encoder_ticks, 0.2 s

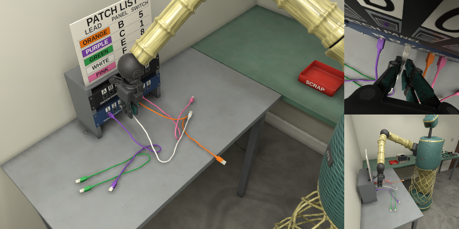R joints 121 29 31 94 -70 -48 81, 835 -257 112, 14 -9 -99, -55 -83 -1, 12. Torso joints 720. Base. Camera 496 615 1029, 14 -68 -72, -98 -18 -2
3425,2373,2402,3117,1251,1502,2965,12,720,0,0,2048

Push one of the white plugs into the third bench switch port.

3421,2374,2404,3105,1256,1499,2952,0,720,0,0,2048
